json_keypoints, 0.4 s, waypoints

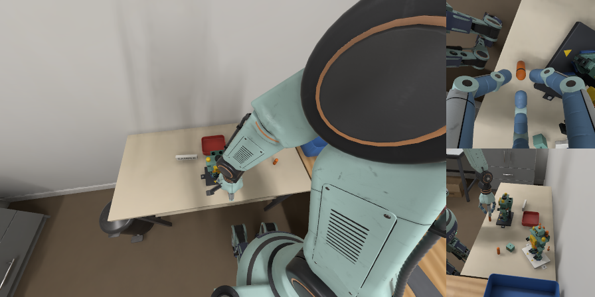R 232 165 72, 0 0 -100, 100 0 0, 29, tips 0 -22 147, 19 11 147, -19 12 147. Base. Camera 43 206 705, 53 -3 -85, -6 -100 0
{"arm": {"points": [231.9, 165.2, 192.5, 207.4, 164.8, 72.5, 256.2, 165.0, 72.5], "thumb": [0.0, -22.4, 146.6], "index": [19.4, 10.9, 146.9], "middle": [-19.3, 11.7, 147.0]}, "base": [0.0, 0.0, 0.000]}

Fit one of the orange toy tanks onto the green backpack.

{"arm": {"points": [233.2, 164.5, 167.4, 208.9, 164.2, 47.4, 257.3, 164.4, 47.4], "thumb": [0.0, -21.8, 146.7], "index": [19.0, 11.0, 146.1], "middle": [-19.2, 10.7, 147.0]}}
